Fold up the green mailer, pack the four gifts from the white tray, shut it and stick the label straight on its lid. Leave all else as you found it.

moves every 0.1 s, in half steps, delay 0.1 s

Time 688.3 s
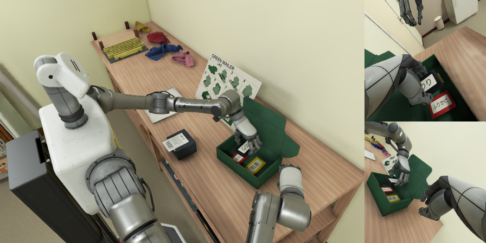C543 R567701380515588545528453584016t516534634i525566635m506567635r489568631e501670267 L548725437499600500434499575054t513485634i525414635m506415635r488416631e453689488

L532546459t500491499
L517562480t500491499
L503570495t500491499
L499566502t500491499
L496552502t500491499
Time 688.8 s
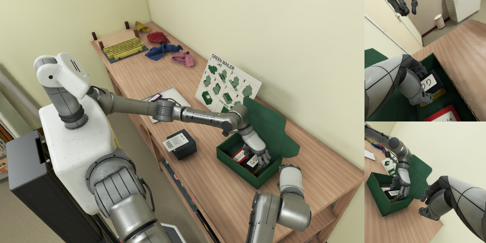C543 R567701381515588545528453584016t516534634i525566635m506567635r489568631e501670267 L553740430500600500434500575054t513485634i525414635m506415635r488416631e456692479

L496540502t500491499
L497522501t500491499
L497506501t500491499
Lt499491499
Lt499491499
Lt499491499r501501500
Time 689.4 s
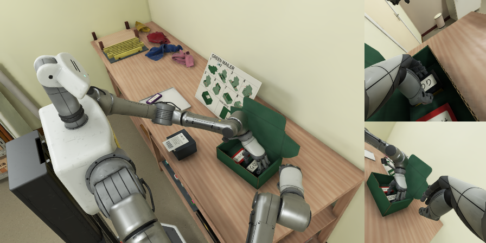C543 R567701380515588545528453584016t516534634i525566635m506567635r489568631e501670267 L553746431500600500434500575054t513485634i525414635m506415635r489416631e455694477

Lt499491499
L496496502t499491499
Lt499491499
Lt499491499
Lt500491499
Lt500491499
Lt500491499
Lt500495500i500502500m500502500r500501500
Lt500501500i500501500m500501500r500501500
Li500499500m500499500r500499500
hold
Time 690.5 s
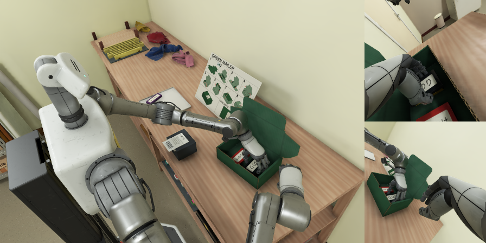C543 R567701380515588545528453584016t516534634i525566635m506567635r489568631e501670267 L553746431500600500434500575056t513486634i525414636m506415635r489416632e455694477

Lt500500499i500498500m500498500r500498500
Lt500501500i500498500m500498500r500498500
Lt499505500i500495500m500495500r500494500
Lt499504501m500495500r500493500
hold
